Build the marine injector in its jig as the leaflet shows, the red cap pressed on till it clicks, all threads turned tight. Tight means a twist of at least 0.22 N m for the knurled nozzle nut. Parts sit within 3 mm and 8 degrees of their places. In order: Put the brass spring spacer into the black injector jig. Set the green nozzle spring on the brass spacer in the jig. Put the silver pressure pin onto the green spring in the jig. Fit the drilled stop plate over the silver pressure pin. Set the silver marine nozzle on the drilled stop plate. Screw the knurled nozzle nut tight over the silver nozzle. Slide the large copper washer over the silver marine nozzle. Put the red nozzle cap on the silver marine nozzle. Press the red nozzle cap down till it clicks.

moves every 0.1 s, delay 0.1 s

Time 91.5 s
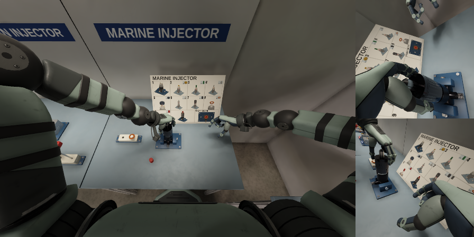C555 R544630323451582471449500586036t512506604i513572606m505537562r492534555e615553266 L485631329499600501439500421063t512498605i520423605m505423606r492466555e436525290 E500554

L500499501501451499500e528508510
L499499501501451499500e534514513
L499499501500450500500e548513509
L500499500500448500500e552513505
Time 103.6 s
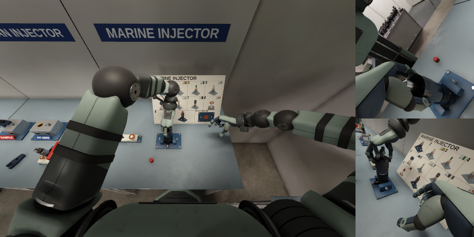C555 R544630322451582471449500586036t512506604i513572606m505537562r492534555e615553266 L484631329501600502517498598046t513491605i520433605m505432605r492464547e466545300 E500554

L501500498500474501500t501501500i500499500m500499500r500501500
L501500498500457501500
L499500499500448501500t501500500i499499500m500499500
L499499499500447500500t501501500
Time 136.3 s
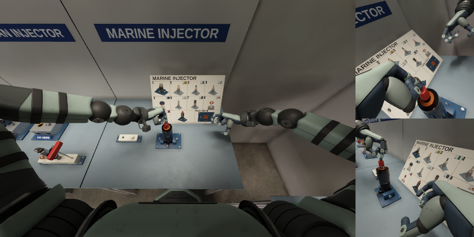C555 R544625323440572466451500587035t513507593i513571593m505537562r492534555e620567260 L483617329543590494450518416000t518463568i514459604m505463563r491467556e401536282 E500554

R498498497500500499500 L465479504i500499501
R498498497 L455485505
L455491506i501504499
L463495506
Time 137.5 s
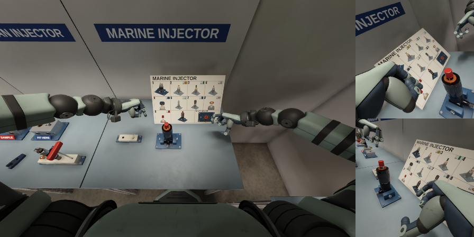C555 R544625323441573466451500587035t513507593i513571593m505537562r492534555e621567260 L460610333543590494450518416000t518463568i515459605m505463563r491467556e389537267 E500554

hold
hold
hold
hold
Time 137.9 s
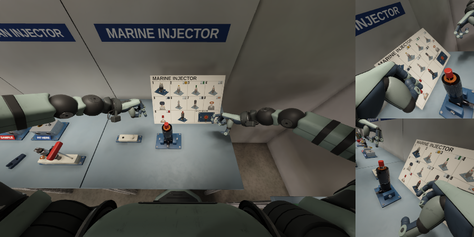C555 R544625323441573466451500587035t513507593i513571593m505537562r492534555e621567260 L460610333543590494450518416000t518463568i515459605m505463563r491467556e389537267 E500554

done
